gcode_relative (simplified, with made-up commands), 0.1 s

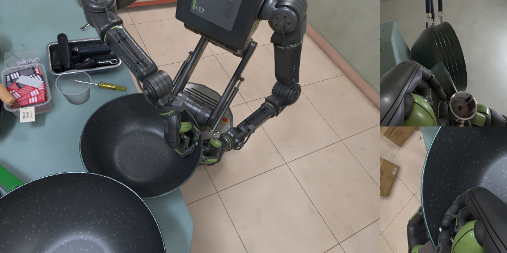R 466 177 81, -43 73 -53, 79 2 -61, 0, tips 15 35 106, 19 57 107, 7 45 63, -10 43 56, -22 42 51. L 470 176 82, 41 -77 50, -88 -47 0, 0, tips 17 -35 106, 19 -55 108, 7 -45 64, -10 -43 57, -22 -42 52. Camera 849 244 750, -53 -15 -83, -48 86 16

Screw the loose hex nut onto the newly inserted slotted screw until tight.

T1 G91 G1 X0.0 Y0.0 Z0.0 A0.0 B0.0 C0.0 S0.0
T1 M100 (thumb) 1.3 1.3 -1.1
T2 G91 G1 X0.5 Y-0.1 Z-0.1 A1.6 B-2.6 C1.3 S0.0
T2 M100 (thumb) 0.2 -1.0 -1.0
